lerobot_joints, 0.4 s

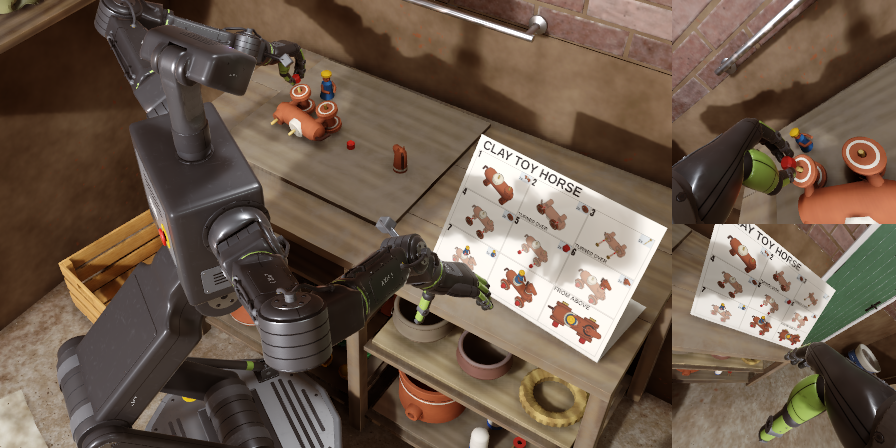R joints 19 118 -24 138 77 -42 52, 353 -347 197, 0 0 -100, 100 0 0, 96, tips 15 -12 123, 21 106 124, 4 106 125, -13 107 122, -28 104 102. L joints 29 108 -51 119 33 -41 90, 413 529 142, 25 9 -96, -81 -52 -26, 12, tips 15 -32 124, 24 -58 126, 6 -60 126, -10 -43 56, -22 -42 51. Torso joints 351. Base. Camera -204 -1163 1359, 28 66 -70, 91 -41 -3
{"right_j1.pos": 19.2, "right_j2.pos": 118.3, "right_j3.pos": -23.6, "right_j4.pos": 137.9, "right_j5.pos": 76.7, "right_j6.pos": -41.6, "right_j7.pos": 52.4, "right_grip.pos": 100, "right_thumb_x.pos": 15.0, "right_thumb_y.pos": -12.0, "right_thumb_z.pos": 123.1, "right_index_x.pos": 21.1, "right_index_y.pos": 105.6, "right_index_z.pos": 124.2, "right_middle_x.pos": 4.0, "right_middle_y.pos": 106.3, "right_middle_z.pos": 125.3, "right_ring_x.pos": -12.5, "right_ring_y.pos": 106.7, "right_ring_z.pos": 121.6, "right_little_x.pos": -28.1, "right_little_y.pos": 104.4, "right_little_z.pos": 102.2, "left_j1.pos": 28.7, "left_j2.pos": 107.6, "left_j3.pos": -50.7, "left_j4.pos": 119.1, "left_j5.pos": 33.3, "left_j6.pos": -40.5, "left_j7.pos": 89.9, "left_grip.pos": 13, "left_thumb_x.pos": 15.0, "left_thumb_y.pos": -31.8, "left_thumb_z.pos": 124.3, "left_index_x.pos": 23.6, "left_index_y.pos": -58.5, "left_index_z.pos": 125.9, "left_middle_x.pos": 5.8, "left_middle_y.pos": -59.5, "left_middle_z.pos": 125.7, "left_ring_x.pos": -10.4, "left_ring_y.pos": -42.5, "left_ring_z.pos": 56.0, "left_little_x.pos": -21.9, "left_little_y.pos": -41.7, "left_little_z.pos": 50.7, "t1.pos": 351.0, "forward.pos": 0.0, "left.pos": 0.0, "turn_left.pos": 0.0}

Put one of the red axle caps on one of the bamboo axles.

{"right_j1.pos": 19.2, "right_j2.pos": 118.3, "right_j3.pos": -23.6, "right_j4.pos": 137.9, "right_j5.pos": 76.6, "right_j6.pos": -41.6, "right_j7.pos": 52.4, "right_grip.pos": 100, "right_thumb_x.pos": 14.9, "right_thumb_y.pos": -12.0, "right_thumb_z.pos": 123.1, "right_index_x.pos": 21.1, "right_index_y.pos": 105.6, "right_index_z.pos": 124.3, "right_middle_x.pos": 3.9, "right_middle_y.pos": 106.3, "right_middle_z.pos": 125.3, "right_ring_x.pos": -12.6, "right_ring_y.pos": 106.7, "right_ring_z.pos": 121.6, "right_little_x.pos": -28.2, "right_little_y.pos": 104.3, "right_little_z.pos": 102.2, "left_j1.pos": 28.7, "left_j2.pos": 107.2, "left_j3.pos": -51.3, "left_j4.pos": 118.9, "left_j5.pos": 32.4, "left_j6.pos": -40.4, "left_j7.pos": 90.5, "left_grip.pos": 0, "left_thumb_x.pos": 17.0, "left_thumb_y.pos": -51.0, "left_thumb_z.pos": 117.6, "left_index_x.pos": 22.1, "left_index_y.pos": -49.8, "left_index_z.pos": 122.7, "left_middle_x.pos": 6.0, "left_middle_y.pos": -50.8, "left_middle_z.pos": 121.8, "left_ring_x.pos": -10.6, "left_ring_y.pos": -42.8, "left_ring_z.pos": 55.9, "left_little_x.pos": -21.2, "left_little_y.pos": -40.9, "left_little_z.pos": 51.0, "t1.pos": 351.0, "forward.pos": 0.1, "left.pos": -0.2, "turn_left.pos": 0.0}
